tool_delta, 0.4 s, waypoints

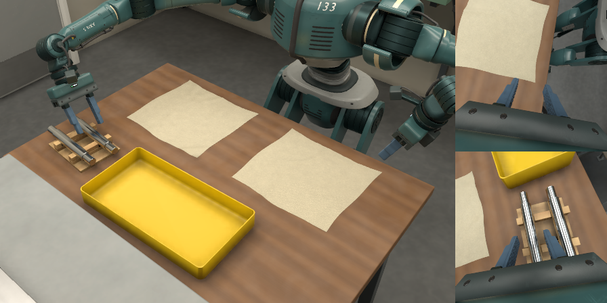R -356 793 1023, 35 87 -35, -71 0 -70, 50. L 379 746 876, -32 90 29, 66 0 75, 51. Base. Camera 1697, 0 65 76, 100 0 0

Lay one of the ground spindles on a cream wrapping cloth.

R500500524 B500500500
